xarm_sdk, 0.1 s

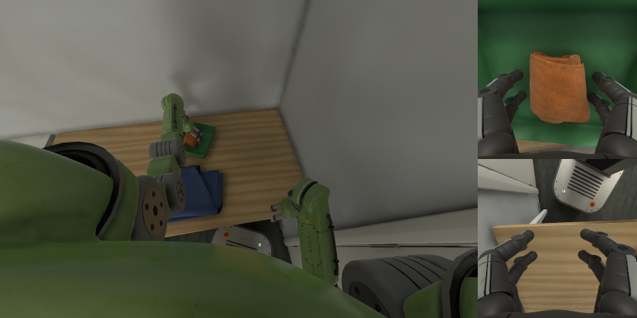R 259 -135 120, 0 0 -100, -39 92 0, 66, tips 19 -41 147, 18 41 147, -18 41 147, -18 -41 146. L 560 431 28, -1 -8 -100, 0 100 -8, 100, tips 18 58 147, 18 -58 147, -18 -58 147, -18 58 146. Base. Camera 95 18 787, 46 12 -88, 26 -97 0
right.set_servo_cartesian([259.0, -135.0, 119.8, 180.0, 0.1, -156.8])
right.set_gripper_position(447)
right.move_thumb(18.5, -41.2, 146.7)
right.move_index(18.4, 41.2, 146.6)
right.move_middle(-18.4, 40.9, 146.6)
right.move_ring(-18.4, -41.3, 146.4)
left.set_servo_cartesian([559.9, 431.1, 27.5, -175.6, -0.3, 179.7])
left.set_gripper_position(676)
left.move_thumb(18.0, 58.3, 147.0)
left.move_index(18.4, -57.9, 146.5)
left.move_middle(-18.4, -58.0, 147.1)
left.move_ring(-18.4, 58.4, 146.3)
base.move(0.0, 0.0, 0.0)

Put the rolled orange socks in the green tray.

right.set_servo_cartesian([259.3, -135.1, 119.7, 179.9, 0.1, -156.8])
right.set_gripper_position(445)
right.move_thumb(18.5, -41.7, 146.2)
right.move_index(18.4, 41.1, 146.7)
right.move_middle(-18.4, 41.3, 147.0)
right.move_ring(-18.4, -41.3, 146.5)
left.set_servo_cartesian([560.2, 432.1, 27.3, -176.1, 0.0, 179.7])
left.set_gripper_position(678)
left.move_thumb(18.1, 58.7, 146.5)
left.move_index(18.4, -58.6, 147.1)
left.move_middle(-18.4, -58.3, 147.0)
left.move_ring(-18.4, 58.0, 146.4)
